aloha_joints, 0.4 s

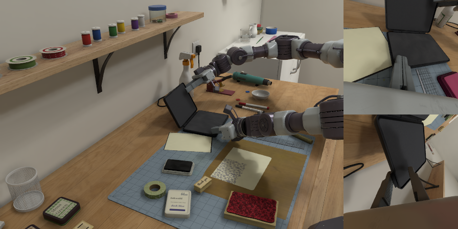R joints 34 82 -39 79 -18 22 99, 615 -554 855, 89 30 -35, -15 91 39, 37. L joints 88 -12 -120 73 -1 -21 -72, 573 -329 774, 45 -79 -43, -87 -49 -1, 0. Torso joints 541. Camera 973 649 1370, -22 -87 -45, -97 26 -3
[1.532, -0.209, -2.090, 1.276, -0.021, -0.370, -1.265, 0.00, 0.585, 1.435, -0.689, 1.371, -0.310, 0.379, 1.734, 0.35, 0.541]

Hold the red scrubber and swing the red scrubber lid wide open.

[1.526, -0.213, -2.092, 1.264, -0.028, -0.362, -1.262, 0.00, 0.579, 1.376, -0.641, 1.334, -0.346, 0.295, 1.980, 0.38, 0.541]
